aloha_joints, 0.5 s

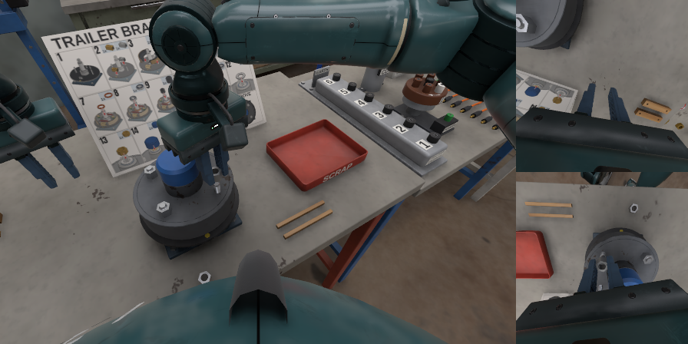R joints 100 4 -90 93 100 -90 -136, 377 70 148, 0 0 -100, -71 70 0, 18. L joints 108 74 -104 116 -84 91 -100, 389 338 127, 0 -1 -100, -63 77 0, 25. Torso joints 365. Base. Camera 108 1 451, 66 0 -75, 0 -100 0
[1.881, 1.291, -1.811, 2.019, -1.464, 1.585, -1.738, 0.23, 1.744, 0.066, -1.577, 1.628, 1.749, -1.569, -2.371, 0.17, 0.365, 0.000, 0.000, 0.000]

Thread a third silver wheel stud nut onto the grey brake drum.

[1.882, 1.291, -1.811, 2.020, -1.463, 1.585, -1.739, 0.23, 1.737, 0.063, -1.581, 1.629, 1.742, -1.562, -2.366, 0.13, 0.365, 0.000, 0.000, 0.000]
